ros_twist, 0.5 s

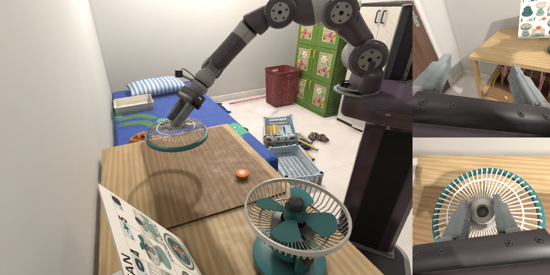R 352 -717 206, 66 -34 -67, -44 -90 2, 39. L 317 221 181, 98 -21 -7, -22 -93 -31, 94. Base. Camera 983 -206 564, -75 -46 -48, -50 87 -5

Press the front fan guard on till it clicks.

right_twist: {linear: {x: 0.115, y: 0.194, z: 0.081}, angular: {x: 0.00, y: 0.00, z: 0.44}}
right_gripper: {position: 0.029}
left_twist: {linear: {x: 0.000, y: 0.001, z: 0.000}, angular: {x: 0.00, y: 0.00, z: 0.00}}
left_gripper: {position: 0.094}
cmd_vel: {linear: {x: 0.000, y: 0.000}, angular: {z: 0.000}}
